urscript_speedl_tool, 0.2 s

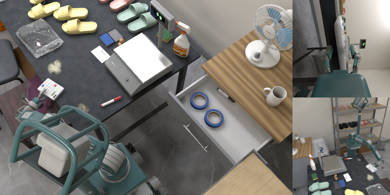R -644 1572 862, 55 0 84, 0 -100 -1, 44. Camera 1580, -1 89 46, 100 1 0

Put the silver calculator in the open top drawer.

speedl(in_tool([-0.001, 0.000, -0.002, 0.00, 0.00, 0.00]), a=5)
rq_move(241)
